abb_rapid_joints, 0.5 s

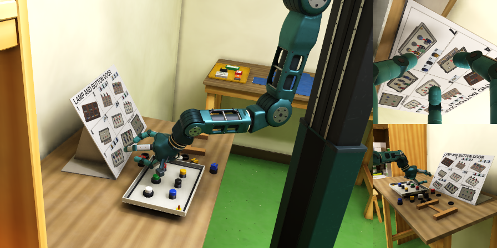R joints -4 -1 91 -22 -70 41, 523 -93 103, 76 -54 -36, 33 -14 93, 52, tips 0 -34 152, 30 17 153, -30 17 153. Torso joints 844. Base. Camera 643 970 696, -24 -88 -42, -97 22 9
MoveAbsJ [-4.2,-0.9,90.8,-21.5,-69.8,40.6], vmax, fine, tool0;
g_MoveTo 52.4;
Set_thumb [0.0,-34.0,152.1];
Set_index [30.2,17.4,152.7];
Set_middle [-29.9,17.3,152.6];
Set_torso [843.5];
Set_base [0.0,0.0,0.0];

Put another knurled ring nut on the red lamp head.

MoveAbsJ [14.7,1.2,95.5,-25.6,-77.5,-34.8], vmax, fine, tool0;
g_MoveTo 52.5;
Set_thumb [0.0,-33.8,151.9];
Set_index [30.2,17.3,152.8];
Set_middle [-29.5,17.2,151.8];
